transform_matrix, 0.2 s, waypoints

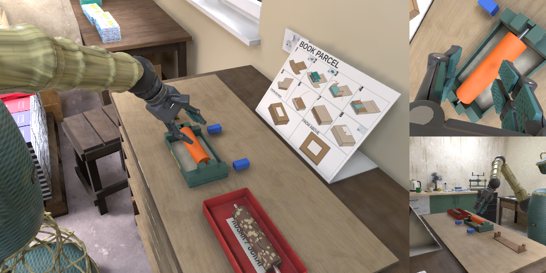R 658 -77 136, 57 8 -82, -69 -49 -53, 54. Camera 496 -810 675, 21 77 -60, 97 -26 1
matrix: 0.446 -0.690 0.570 0.658 -0.867 -0.491 0.084 -0.077 0.222 -0.531 -0.818 0.136; gripper: 0.054

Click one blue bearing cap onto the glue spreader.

matrix: 0.556 -0.603 0.572 0.677 -0.773 -0.628 0.089 -0.086 0.306 -0.492 -0.815 0.140
